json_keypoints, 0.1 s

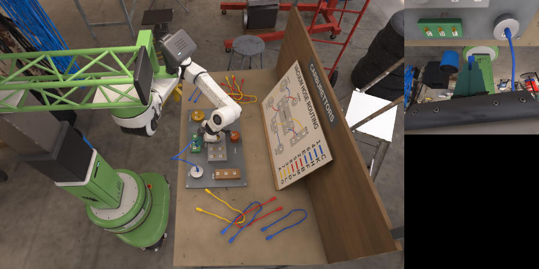R 516 84 181, -51 2 -86, 15 -98 -11, 4. Base. Camera 592 -493 1125, -5 55 -84, 100 0 -7
{"arm": {"points": [576.7, 81.6, 284.7, 513.7, 95.5, 182.8, 517.3, 71.5, 180.2]}, "base": [0.0, 0.0, 0.000]}

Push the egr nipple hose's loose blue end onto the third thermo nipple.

{"arm": {"points": [575.7, 136.2, 259.9, 510.6, 133.8, 158.6, 515.2, 114.3, 158.0]}, "base": [-0.1, 0.1, 0.001]}
